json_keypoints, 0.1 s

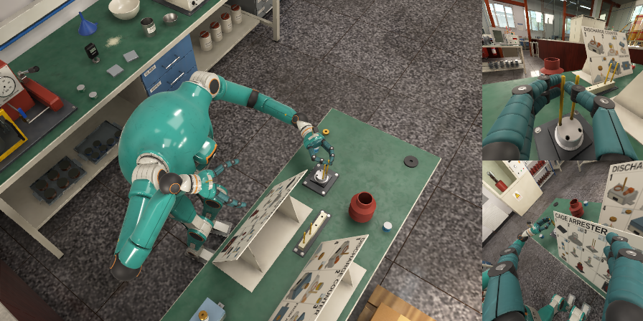R 379 -193 369, 66 56 -51, 41 -83 -38, 126, tips 0 -75 146, 12 74 147, -12 74 147. L 617 145 133, 70 -71 -3, -71 -70 0, 2, tips 0 10 146, 12 -9 147, -12 -9 146. Base. Camera 732 -825 1531, -26 51 -82, 93 36 -8
{"right": {"points": [300.0, -260.4, 429.7, 348.5, -132.8, 396.5, 408.9, -253.9, 341.2], "thumb": [0.0, -74.9, 145.6], "index": [11.5, 73.6, 146.7], "middle": [-11.5, 73.6, 146.7]}, "left": {"points": [532.5, 229.9, 137.0, 609.0, 136.8, 133.4, 624.5, 152.2, 133.4], "thumb": [0.0, 9.9, 145.5], "index": [11.5, -8.8, 147.1], "middle": [-11.5, -9.2, 146.5]}, "base": [0.0, 0.0, 0.000]}

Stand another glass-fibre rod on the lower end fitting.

{"right": {"points": [300.2, -260.6, 429.8, 348.8, -133.0, 396.6, 409.1, -254.1, 341.3]}, "left": {"points": [532.5, 229.9, 133.8, 609.4, 137.3, 129.4, 624.0, 151.7, 129.3], "thumb": [0.0, 4.6, 143.5], "index": [11.5, -4.8, 145.5], "middle": [-11.5, -4.5, 144.6]}, "base": [0.1, 0.1, 0.000]}
